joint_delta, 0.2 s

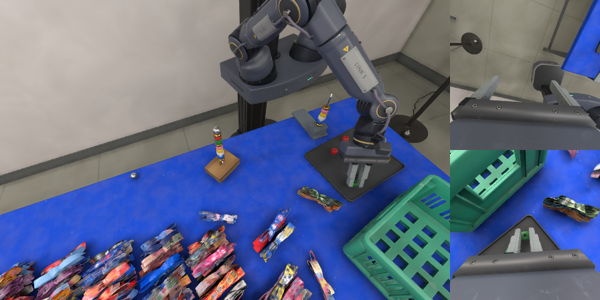R joints -7 53 0 85 -70 42 -86, 628 -205 38, 40 -30 -87, -60 -80 0, 17. L joints 11 7 -3 79 -19 90 -14, 406 400 323, 0 0 -100, 0 -100 0, 110. Torso joints 536. Base. Camera 698 -641 607, -54 25 -80, 51 86 -8

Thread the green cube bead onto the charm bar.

R480475509480549572507495 B500500500
